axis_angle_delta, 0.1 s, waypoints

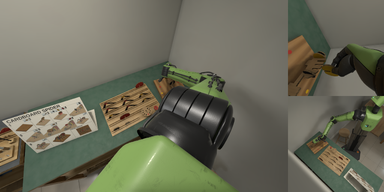R 311 -698 206, -35 -55 -76, 82 -57 3, 2, tips 15 38 125, 24 54 125, 7 55 125, -10 43 56. Base. Head -52 58. Camera 92 -55 872, 33 -42 -85, -79 -62 0

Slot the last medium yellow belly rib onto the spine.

position: 0.0 0.0 -0.3; rotation: 0.98 -0.02 -0.21 0.1; gripper: 0.1; thumb: 0.1 1.2 -0.4; index: -0.2 -0.6 -0.3; middle: -0.1 -0.6 -0.3; ring: 0.0 0.0 0.0
base: 0.0 0.0 -0.1
head: 0.1 0.0
